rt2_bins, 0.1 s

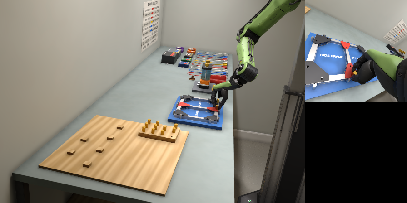R 163 -439 58, -1 -5 -100, -51 -86 5, 9, tips 14 34 124, 25 58 126, 6 57 125, -10 43 56. Base. Camera 1591 -343 592, -90 -26 -36, -31 95 7

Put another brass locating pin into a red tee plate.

0 128 128 128 128 128 128 211 128 128 128 128 129 128 128 129 128 128 127 131 128 128 128
